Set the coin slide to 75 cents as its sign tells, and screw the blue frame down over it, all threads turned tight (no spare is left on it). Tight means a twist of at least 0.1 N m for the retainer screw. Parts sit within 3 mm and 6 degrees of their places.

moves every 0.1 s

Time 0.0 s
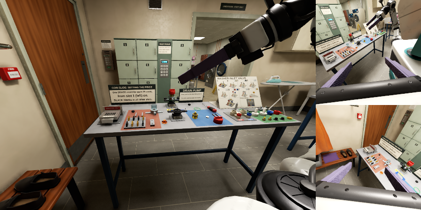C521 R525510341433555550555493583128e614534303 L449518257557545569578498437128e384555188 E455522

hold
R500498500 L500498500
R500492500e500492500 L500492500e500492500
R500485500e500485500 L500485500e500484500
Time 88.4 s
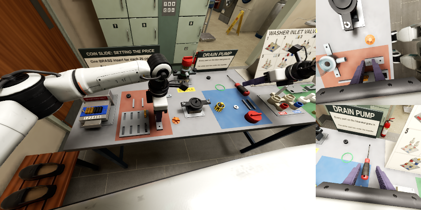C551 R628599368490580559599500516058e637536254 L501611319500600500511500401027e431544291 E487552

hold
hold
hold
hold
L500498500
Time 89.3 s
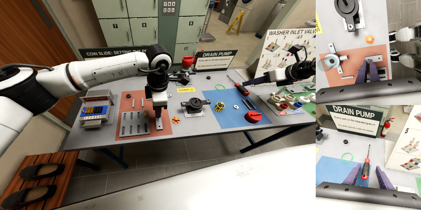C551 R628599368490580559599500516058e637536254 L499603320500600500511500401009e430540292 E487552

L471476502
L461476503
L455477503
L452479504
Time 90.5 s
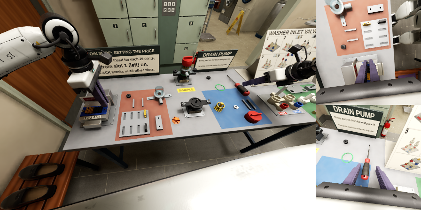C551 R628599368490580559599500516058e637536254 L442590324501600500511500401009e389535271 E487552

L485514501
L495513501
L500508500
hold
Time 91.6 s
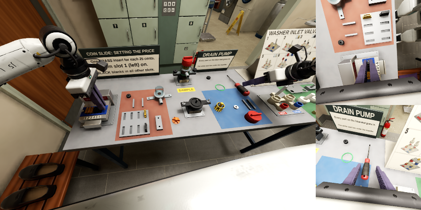C551 R628599368490580559599500516058e637536254 L438596324500600500512500401009e387538270 E487552

L501507500
L501507500
L500507500
L500506500
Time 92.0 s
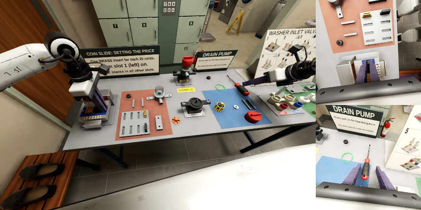C551 R628599368490580559599500516058e637536254 L438599324500600499512499401009e387539270 E487552

L500503500
hold
hold
R498508499500501500500
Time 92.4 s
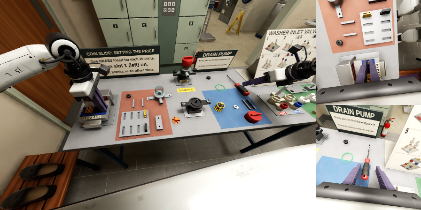C551 R628599368491580559599500516058e637536254 L438599324500600500512500401009e387539270 E487552

R496517499
R496523499500501500500
R496523500
R497520502
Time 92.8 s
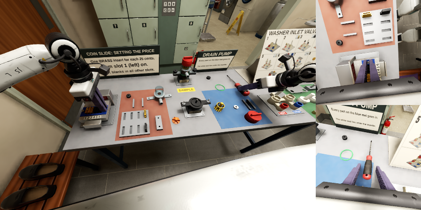C551 R626608368491580559599500515058e636536255 L438599324500600500512500401009e387539270 E487552

R499515504500501500460
R500509502500501500460
R500503501500500500460 L500500501500500500515
hold
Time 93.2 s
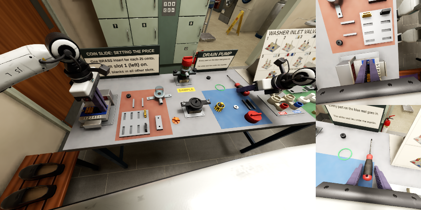C551 R626611369491580559599500514035e636536257 L438599324500600500512500401009e387539270 E487552

R500500500500500500460
R500500500500500500490
R500500500500500500490 L500500500
R500500500500500500490
R500498500 L500498500
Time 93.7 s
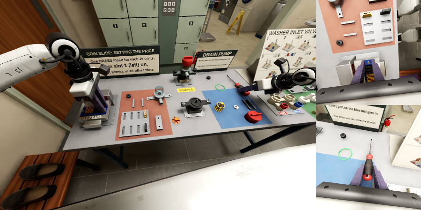C551 R626611369491580559599500514033e636536257 L438599324500600500512500401024e387539270 E487552

R500489498 L500489500
R501477496 L500479500500500500527
R501469494 L502475499500499499500
R501466494 L504475499499497498500
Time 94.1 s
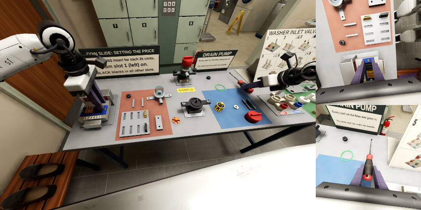C551 R627603367492580559599500514033e637536253 L438592324501600500512500401024e387536270 E487552

R500467496 L512478499499492496500
R499468497e502502495 L520480499498485494500
R493469497499501501500e500503499 L528478498498480491500e505492505
R484469496497504502500 L533474499498476489500e505491504
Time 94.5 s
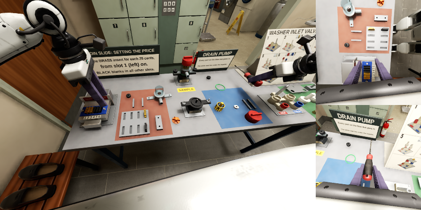C551 R626589365492581559599500513033e637536251 L446582324510599499532496405051e389533272 E487552

R469474493494507504500 L536472499498475487500e504491503
R457481489491509506500 L536472499498474487500e503494502
R452483488490510507500 L536471500500474487500
R451484487490511507500 L537471500501474486500
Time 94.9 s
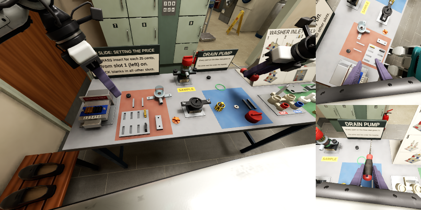C551 R609579361492586550600509500033e636535257 L462569324528596504564485424051e391529273 E487552

R450484487491511507500 L536470501502475486500
R450484487491511508500 L534471502502476487500
R450484488491511509500 L529475502503479489500
R450484488492512510500 L524480502503483491500
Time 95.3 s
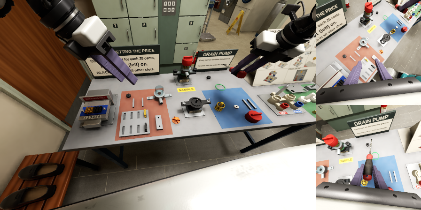C551 R588572355490592539596519481033e633533269 L477557324541589520582474450051e391526273 E487552

R449483488493512510500 L519483501503487493500
R449482488493512511500e488491524 L517485501503488493500
R449483488494512512500e488491522 L519482502503486492500
R449483489495513512500e488491520 L524477503505483491500
